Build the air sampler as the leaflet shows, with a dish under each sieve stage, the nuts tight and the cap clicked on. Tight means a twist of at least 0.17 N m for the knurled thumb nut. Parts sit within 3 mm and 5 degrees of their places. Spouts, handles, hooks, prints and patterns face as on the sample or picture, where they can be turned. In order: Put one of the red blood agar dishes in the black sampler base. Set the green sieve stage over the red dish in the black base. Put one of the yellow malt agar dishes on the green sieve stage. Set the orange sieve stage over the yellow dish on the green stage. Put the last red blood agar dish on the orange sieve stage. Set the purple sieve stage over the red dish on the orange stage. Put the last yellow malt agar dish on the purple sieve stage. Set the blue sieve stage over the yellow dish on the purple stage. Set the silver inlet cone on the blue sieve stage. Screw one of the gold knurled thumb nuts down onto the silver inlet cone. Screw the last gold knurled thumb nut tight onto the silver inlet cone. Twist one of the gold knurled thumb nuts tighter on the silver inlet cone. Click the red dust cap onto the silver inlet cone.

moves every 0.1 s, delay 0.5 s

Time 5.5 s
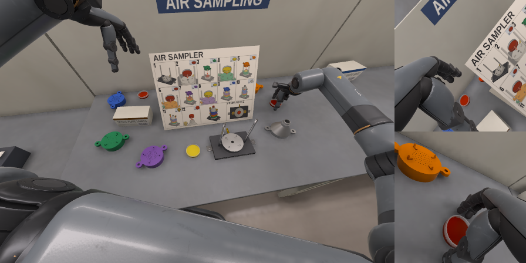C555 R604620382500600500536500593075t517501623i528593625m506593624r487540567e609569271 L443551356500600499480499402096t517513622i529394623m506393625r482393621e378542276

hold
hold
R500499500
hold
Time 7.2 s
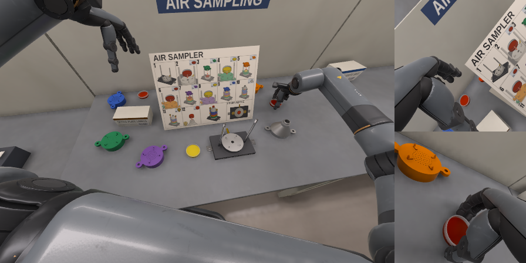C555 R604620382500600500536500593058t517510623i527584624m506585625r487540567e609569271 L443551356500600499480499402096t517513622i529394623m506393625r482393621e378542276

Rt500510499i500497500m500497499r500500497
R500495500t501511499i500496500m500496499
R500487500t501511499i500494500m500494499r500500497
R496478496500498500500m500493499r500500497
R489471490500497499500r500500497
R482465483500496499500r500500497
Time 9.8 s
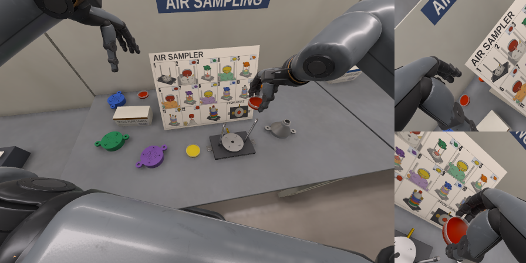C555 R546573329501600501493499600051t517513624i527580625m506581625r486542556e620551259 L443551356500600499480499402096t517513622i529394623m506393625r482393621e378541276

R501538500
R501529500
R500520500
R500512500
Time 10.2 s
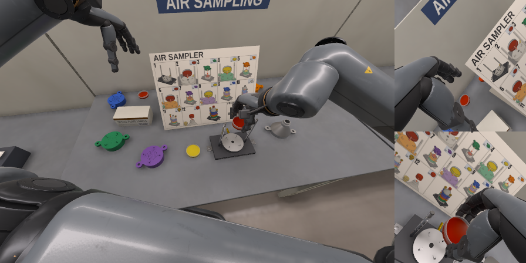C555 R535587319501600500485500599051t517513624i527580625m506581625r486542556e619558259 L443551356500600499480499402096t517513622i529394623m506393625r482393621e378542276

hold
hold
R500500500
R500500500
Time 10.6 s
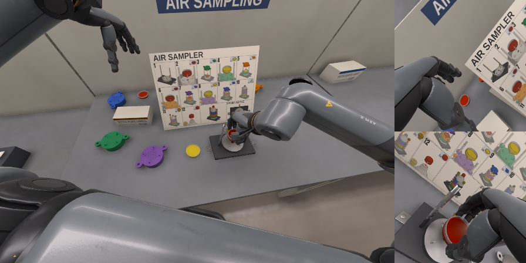C555 R534604319501600500484500599051t517513624i527580625m506581625r486542556e619564256 L443551356500600499480499402096t517513622i529394623m506393625r482393621e378542276

R499500498
R499500496
R499502496
R499504498
R499505499
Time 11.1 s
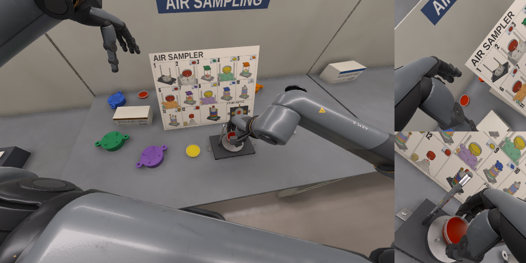C555 R534607319501600500484500599051t517513624i527580625m506581625r486542556e619565255 L443551356500600499480499402096t517513622i529394623m506393625r482393621e378542276

R500505500
R500505500
R500505500
hold
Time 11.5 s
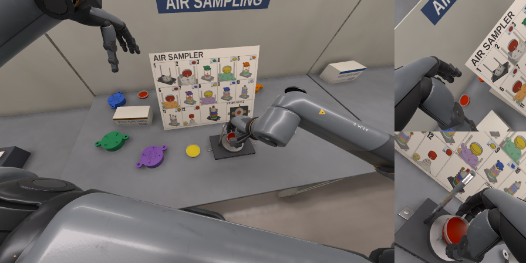C555 R534608318501600500484500599051t517513624i527580625m506581625r486542556e619565255 L443551356500600499480499402096t517513622i529394623m506393625r482393621e378542276

R500501500
hold
hold
hold
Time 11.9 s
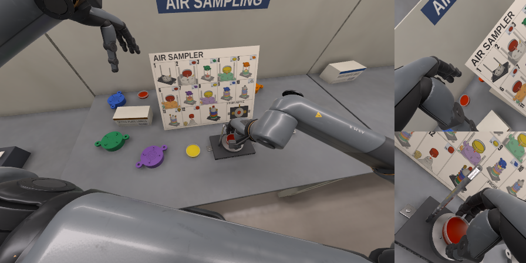C555 R534610318501600500484500599051t517513624i527580625m506581625r486542556e619566254 L443551356500600499480499402096t517513622i529394623m506393625r482393621e378542276

Rt500505500i500497500m500497500 L494503498
R500499500t500501500i500499500m500499500 L488506495
Rt500499500i500501500m500501500 L482508493
Rt500499500i500502500m500502500 L480509492500501500500
Rt500498500i500503500m500503500 L482508493
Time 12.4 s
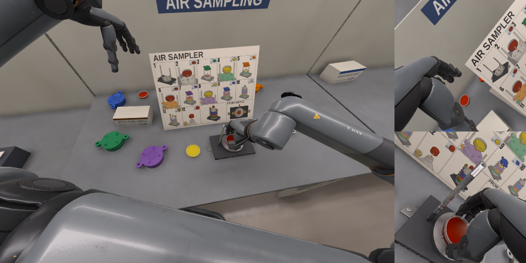C555 R534611318501600500484500599051t517513624i527580625m506581625r486542556e619567254 L443551356500600499480499402096t517513622i529394623m506393625r482393621e378542276

R500498499t500497500i500503500m500503500 L487506495
R501492499t500492500i501508500m500508500r500499504 L494503498500500501500
R501484500t500487500i501512500m500512500r500499505e500497502 L499501499
R500473500t500484500i502516500m500516500r500499505
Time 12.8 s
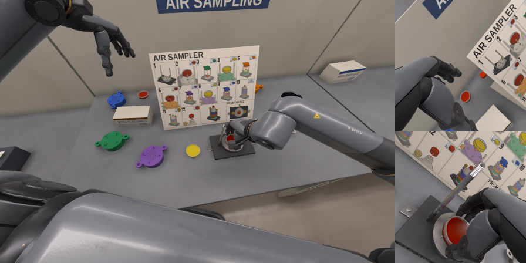C555 R534611318500600500484500599054t517511624i527581625m506582625r486542556e619567254 L437553354500600500480500402096t517513622i529394623m506393625r482393621e377549274

R499463500t500483498i501513499m500517499r500499506
R499454500i501508499r500499505
R500448500i501506498
R500449500m500502500r500500502
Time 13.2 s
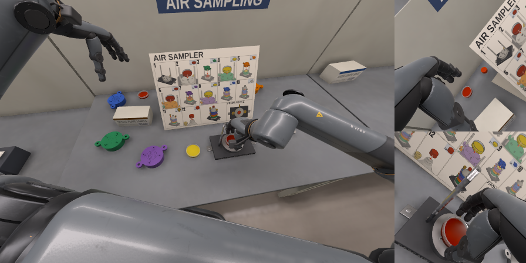C555 R534608318501600500484500599065t517506624i527587625m506588625r487542558e619566255 L432556352500600500479500402096t517513622i529394623m506393625r482393621e376557272

R500453500
R500460501 L500500500
R500467500e496491510
R500476500i500502499
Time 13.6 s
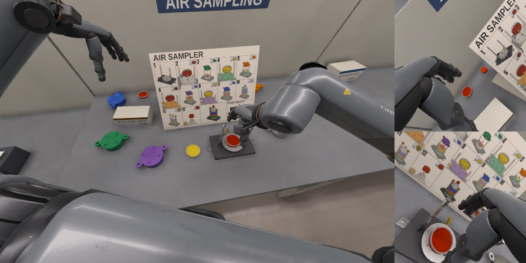C555 R534591318501600501484500599096t516488622i529603624m506606624r487540565e619560258 L432555352500600500479500402096t517513622i529394623m506393625r482393621e376556272

R500484500
R500492500
R500497500
hold
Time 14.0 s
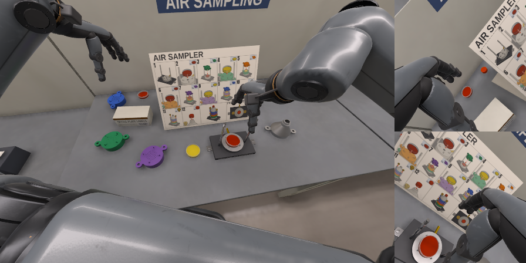C555 R534572318501600501484500599096t516487622i529604624m506608624r487540566e618552263 L432555352500600500479500402096t517513622i529394623m506393625r482393621e376556272

hold
B500500501
B497500509
B492500524
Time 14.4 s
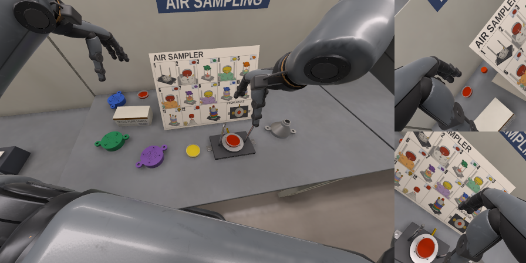C555 R534566318501600500484500599096t516487622i529602625m506607624r487540566e617550265 L432555352500600500479500402096t517513622i529394623m506393625r482393621e376556272

B486499542
R497499498 L497499497 B481499556
L496499496 B477499565
R498499499 B476499568
L500499499 B476498568
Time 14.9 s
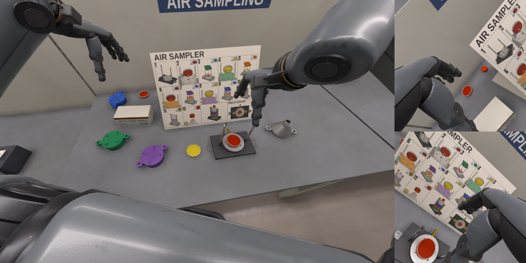C555 R534566318501600500484500599096t516487622i529602625m506607624r487540566e616549264 L432555352500600499479499402096t517513622i529394623m506393625r482393621e376556273

B478499563
R501500500 B481499553
B486499539
L503500501 B492500525
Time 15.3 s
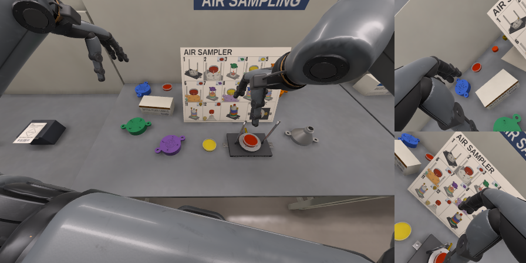C555 R534566318501600500484500599096t516487622i529602625m506607624r487540566e618550263 L432555352500600500479500402096t517513622i529394623m506393625r482393621e379557276

R503501501
L504501503
hold
hold
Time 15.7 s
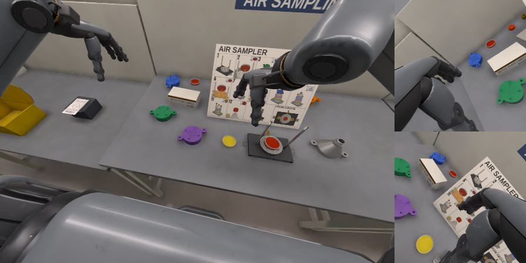C555 R534566318501600500484500599096t516487622i529602625m506607624r487540566e618550265 L432555352500600500479500402096t517513622i529394623m506393625r482393621e378557275

hold
hold
hold
hold
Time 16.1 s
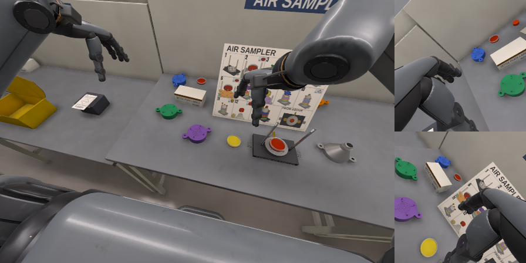C555 R534566318501600500484500599096t516487622i529602625m506607624r487540566e616549265 L432555352500600500479500402096t517513622i529394623m506393625r482393621e376557271

R495503504500501500500
R488506508500502500500
R480510512500504500500
R474514517500506500500
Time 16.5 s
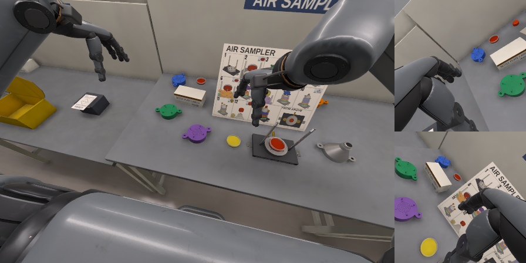C555 R534566318501600500484500599096t516487622i529602625m506607624r487540566e617550265 L432555352500600500479500402096t517513622i529394623m506393625r482393621e377556272

R468517522500507500500
R464519524500507500500
R462520525501507500500
R461521525501508500500e460507530
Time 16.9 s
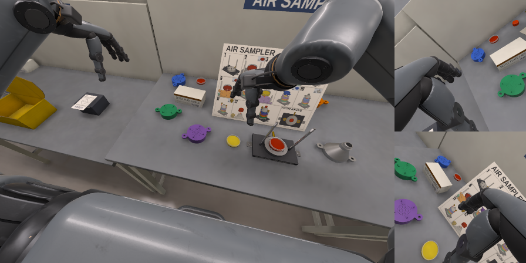C555 R531568321501600500486500599096t516487622i529602625m506607624r487540566e614550268 L432555352500600500479500402096t517513622i529394623m506393625r482393621e376556272

R461521525501508500500e460509526
R461521526501508501500
R462521526501508501500 L501500500
R462521526501508500500
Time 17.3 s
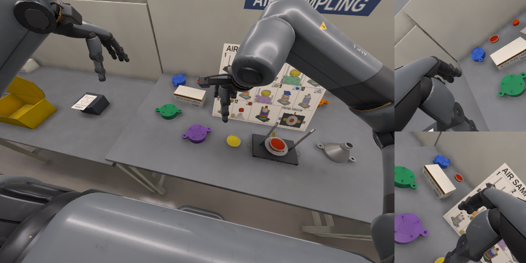C555 R516575330501600499497501600096t516487622i529602625m506607624r487540567e603551282 L432555352500600500479500402096t517513622i529394623m506393625r482393621e376556272

R461520526501508500500
R461521526501508501500e453506510
R461521526501508501500e453500507
R462521525500508501500e451487505
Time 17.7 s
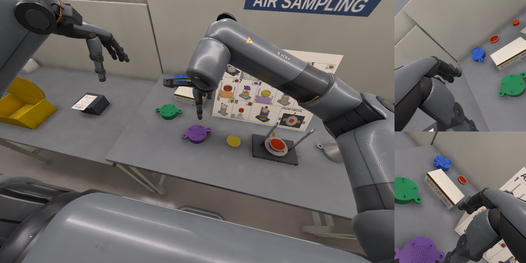C555 R500585341501600500509500600096t516487622i529602625m506607624r487540567e585554294 L432556352500600500479500402096t517513622i529394623m506393625r482393621e376556272

R464518524501508501500e452485501
R468516522501507501500e453494497
R474515517501505501500e459500495
R480514513501504501500e466499494
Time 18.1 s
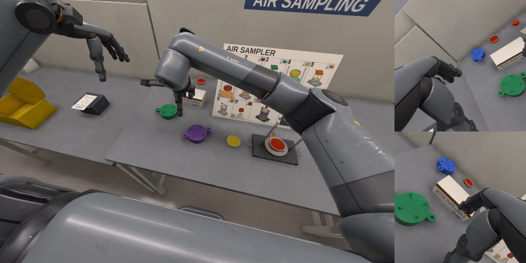C555 R483594353501600499521500598096t516487622i529602625m506607624r487540567e565554300 L432555352500600500479500402096t517513622i529394623m506393625r482393621e376556272

R487512509501503501500e477499494
R493509506e487499496
R497506502e495500498
Re498500500
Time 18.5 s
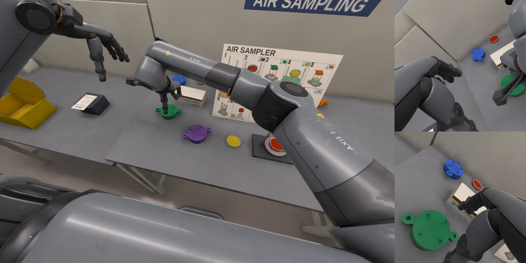C555 R468602363502600499531500595096t516487622i529602625m506607624r487540567e544550301 L432555352500600500479500402096t517513622i529394623m506393625r482393621e377556272

hold
hold
R500499500 L499499500
hold
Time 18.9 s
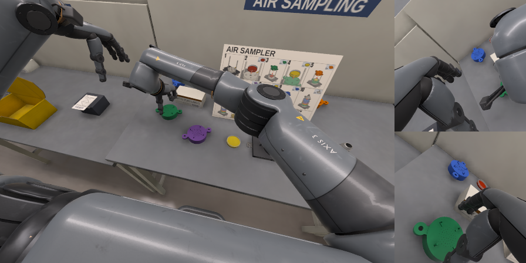C555 R463607366501600500535500594096t516487622i529602625m506607624r487540567e533550299 L432556352500600500479500402096t517513622i529394623m506393625r482393621e376556272

R500503500
R500510500e498499499
R499517499e496500499
R500521499e494501499
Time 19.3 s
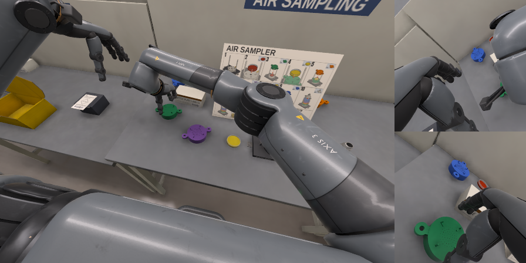C555 R463607366501600500535500594096t516487622i529602625m506607624r487540567e532550298 L432555352500600500479500402096t517513622i529394623m506393625r482393621e376556272

R500520499e496504498
R500515500
R500511499 L501500499
hold
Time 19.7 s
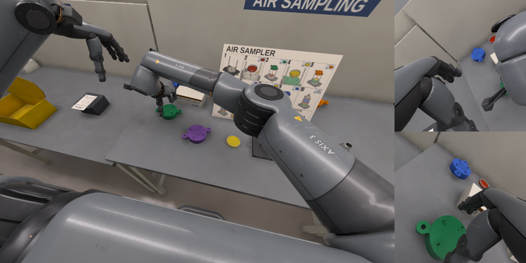C555 R463611366501600500535500594096t516487622i529602625m506607624r487540567e532550298 L432556352500600500479500402096t517513622i529394623m506393625r482393621e376557272

R501500500 L501500500
hold
hold
L500499500
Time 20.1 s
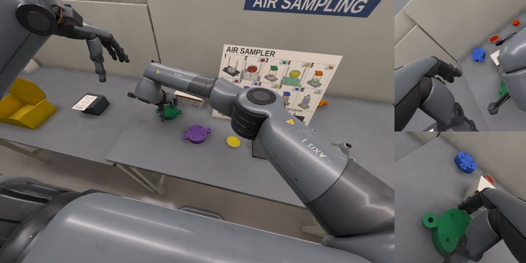C555 R462619366501600500535500594096t516487622i529602625m506607624r487540567e530552298 L432556352500600500479500402096t517513622i529394623m506393625r482393621e376557272

Rt500503501i500499500m500497500
Rt500505502i500497500m500495500
Rm500495500
R500500500m500495500
Rt500501500i501505498m500495500
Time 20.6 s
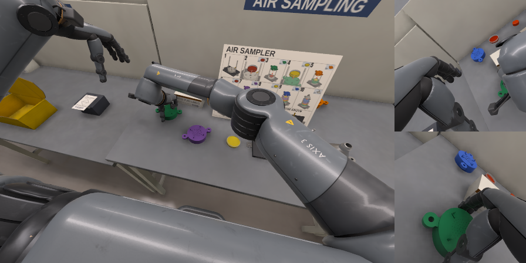C555 R463619366501600500535500594096t516487622i529602625m506607624r487540567e530552298 L432556352500600500479500402096t517513622i529394623m506393625r482393621e376557272

Rm500494500
Rm500494500
Rm500495500
Rm500495500
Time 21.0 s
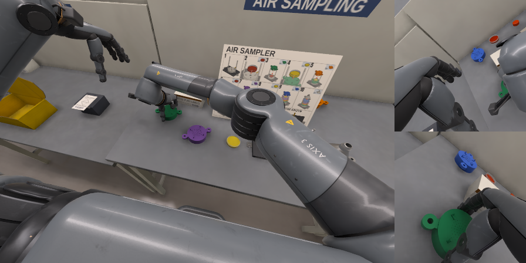C555 R463619366501600500535500594094t516489623i528597626m506603624r487540567e530552298 L432556352500600500479500402096t517513622i529394623m506393625r482393621e376557272

Rm500495500
Rm500495500
Rm500495500
Rt500508502i500503499m500498500
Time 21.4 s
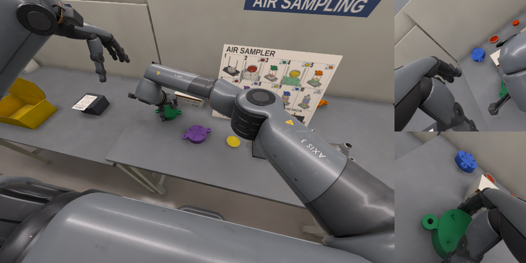C555 R462619366501600500535500594091t517490623i528598626m506597624r487540567e530552298 L432556352500600500479500402096t517513622i529394623m506393625r482393621e376557272

Rt500517503i500499500m500496500r500500498
Rt501524503i500495501m500492499r500500497 L500500499
Rt501523502i500494501m500489499
R501499500t501521502i500494501m500488499r500500497
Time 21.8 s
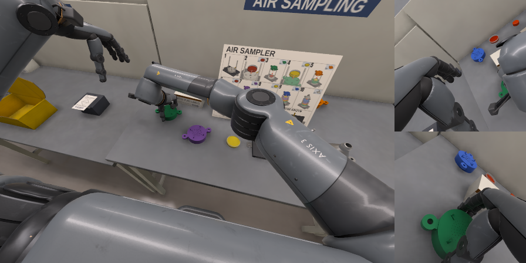C555 R462619366501600500535500594088t517490622i528598626m506590624r487540567e530552298 L432556352500600500479500402096t517513622i529394623m506393625r482393621e376557272

R501492500r500500497
R503483499i500494501
R510474495i500496501m500488499r500500497e517479507 L501499500
R520469491500501500500e527474509
R530465487499502500500
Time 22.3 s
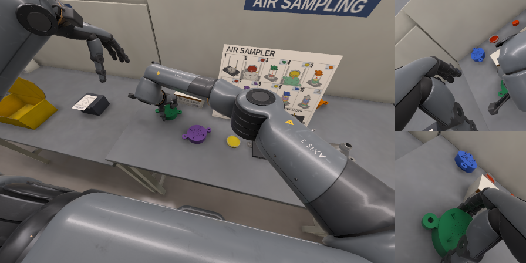C555 R462619366501600500535499594082t517496624i528597626m506591624r487540564e530552298 L432556352500600500479500402096t517513622i529394623m506393625r482393621e376557272

R537464483m500487499r500501498
R541465481500501500500
R542466481500502500500
R541466481499502500500r500501498
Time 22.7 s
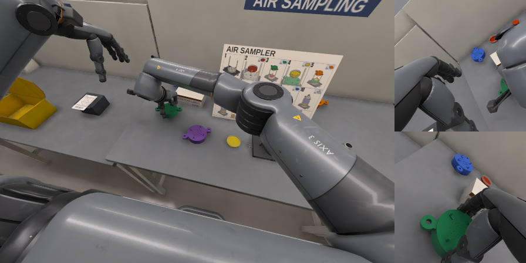C555 R464612365501600500535499594080t517496624i528595627m506591625r487540561e534547299 L432556352500600500479500402096t517513622i529394623m506393625r482393621e377556272

R541466482
R541466482499501499500 L499500499
R541467481499502499500
R541466481
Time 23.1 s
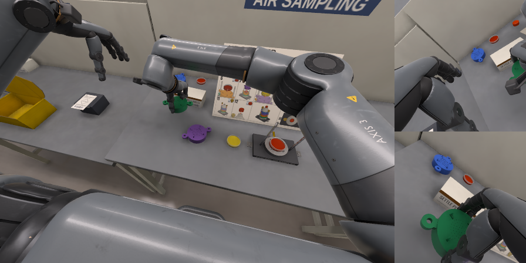C555 R479598358500600501536499593080t517497624i528595627m506591625r487541558e553536301 L432555352500600500479500402096t517513622i529394623m506393625r482393621e376556272

R542467481499502500500
R544471480
R546476480500502500500
R549484479 L501500500
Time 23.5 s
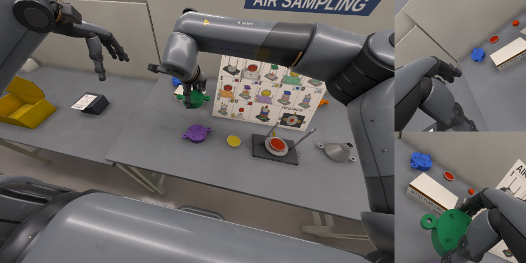C555 R497583350500600500538499592080t517497624i528595627m506592625r487542556e572527297 L432555352500600500479500402096t517513622i529394623m506393625r482393621e376556272

R551491477499502499500
R551496477499502499500 L501499500
R550500477499502500500
R550501477499502500500
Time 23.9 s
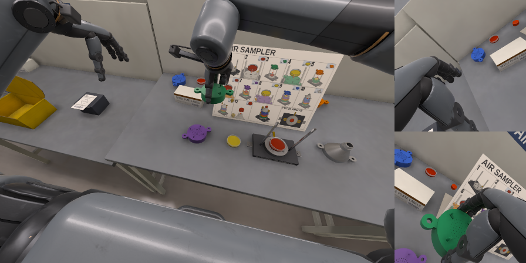C555 R515570342500600500541500591080t517497624i528595627m506592625r487542556e589521288 L432555352500600500479500402096t517513622i529394623m506393625r482393621e376556272

R551501477t500518502i500496501r500501500e530507446
R550501478500502500500 L499500499
R550502478500502500500
R546505479
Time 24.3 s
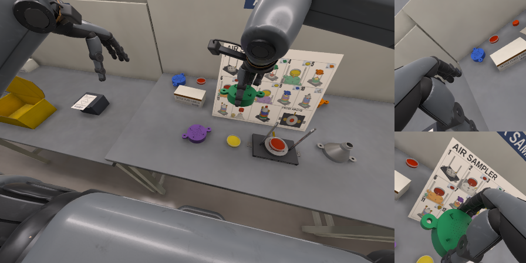C555 R536566333501600500543499590080t517497624i528595627m506592625r487542556e607520271 L432555352500600500479500402096t517513622i529394623m506393625r482393621e376556272

R541510481499502499500
R529517487
R517522493
R508521497
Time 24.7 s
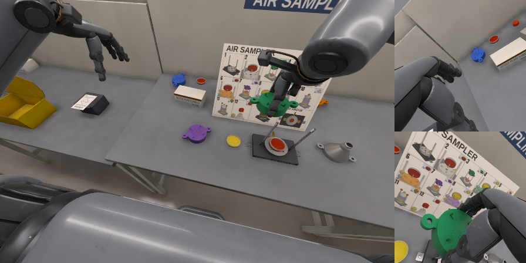C555 R558567323500600500545500589080t517497624i528595627m506592625r486543556e620523247 L432555352500600500479500402096t517513622i529394623m506393625r482393621e376556272

R503516499
R500508500
hold
hold
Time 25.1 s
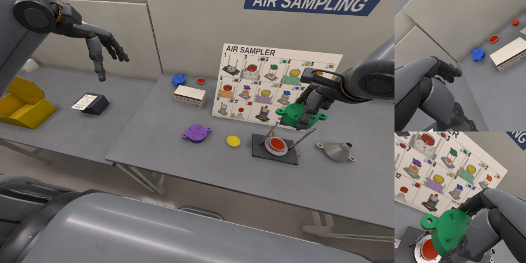C555 R575572315501600500547500588080t516497624i528595627m506592625r486543556e622522225 L432555352500600500479500402096t517513622i529394623m506393625r482393621e376556272

R500499499 L501500500
hold
R501499500501500500500
R501501500504501501500
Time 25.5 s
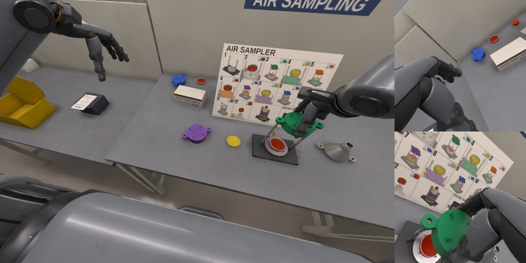C555 R578579314501600499547500588080t516497624i528595627m506592625r486543556e622523222 L432555352500600500479500402096t517513622i529394623m506393625r482393621e376556272

R502503499507502502500
R501504498505501502500
R500505499502500501500
R500506500
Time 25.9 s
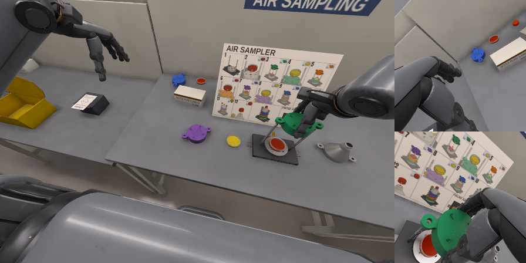C555 R578579314501600500547500588080t516497624i528595627m506592625r486543556e622523222 L432555352500600500479500402096t517513622i529394623m506393625r482393621e376556272

R500506500
R500505500
R499502500 L499500499
R499500500
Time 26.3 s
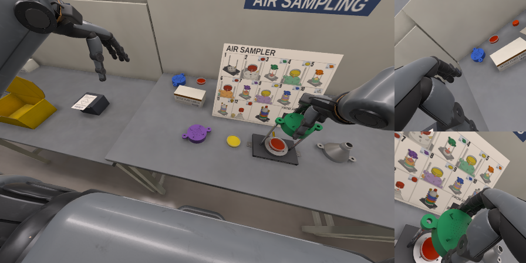C555 R578580314499600506549495587080t516497624i528595627m506592625r486543556e621522218 L432555352500600500479500402096t517513622i529394623m506393625r482393621e376556272

hold
hold
R500506500
R500514500
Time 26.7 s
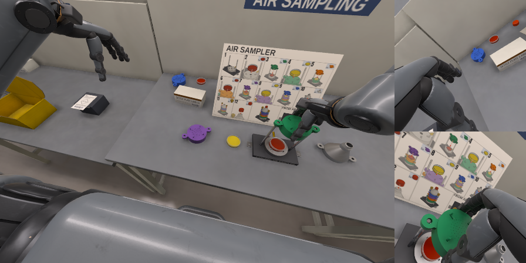C555 R578583314498600507549495587080t516497624i528595627m506592625r486543556e621523218 L432555352500600500479500402096t517513622i529394623m506393625r482393621e376556272

R500522500
R500527500
R500530499
R501530499
R501527499
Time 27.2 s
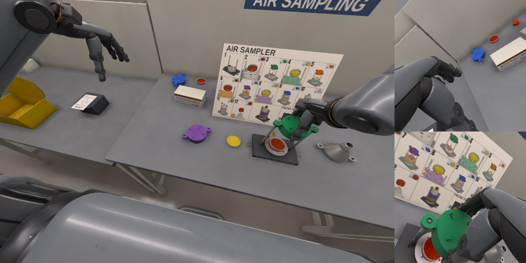C555 R578584314498600507549495587080t516497624i528595627m506592625r486543556e622523219 L432555352500600500479500402096t517513622i529394623m506393625r482393621e376556272

R500523500
R500519500
R500516500
R500511500
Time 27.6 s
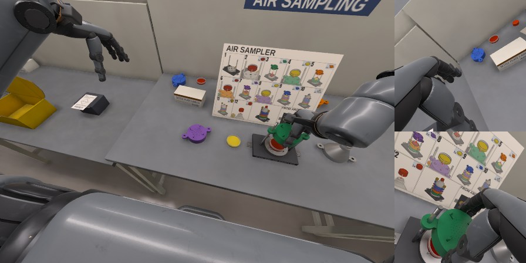C555 R578596314498600507549495587080t516497624i528595627m506592625r486543556e623525222 L432555352500600500479500402096t517513622i529394623m506393625r482393621e376556272

R500507499
R500503499
hold
hold
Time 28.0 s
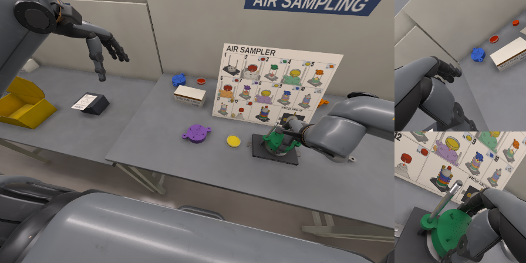C555 R578607314498600507549495587080t516497624i528595627m506592625r486543556e624529226 L432555352500600500479500402096t517513622i529394623m506393625r482393621e376556272

Rt500509501i500498500m500493499
R500499500t500499500i500501500m500499500
Rm500501500
Rt500499500i500502499m500502500
